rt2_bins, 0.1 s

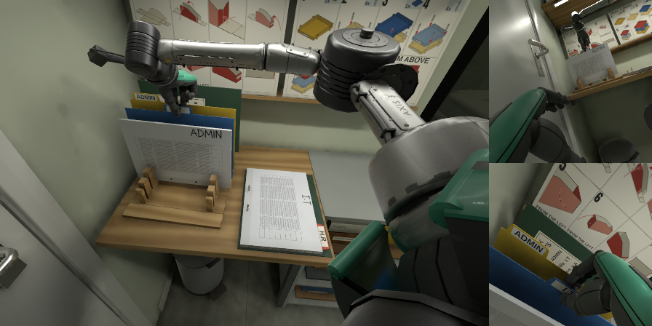R 620 -250 1083, 13 -12 -98, 70 -69 17, 0, tips 15 39 125, 24 53 126, 6 53 126, -10 40 66, -21 39 59. L 218 199 780, 44 -68 -59, -62 25 -75, 96, tips 15 12 123, 21 -106 124, 4 -106 125, -13 -107 122, -28 -104 102. Base. Head -38 36. Camera 104 -53 1353, 59 -49 -64, -61 -79 5

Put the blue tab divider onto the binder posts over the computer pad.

0 128 128 128 128 128 128 255 129 134 126 127 125 127 128 125 127 128 128 126 128 128 127 128 128 128 128 128 128 0 128 128 128 128 128 128 128 128 128 128 128 128 128 128 128 128 128 128 128 128
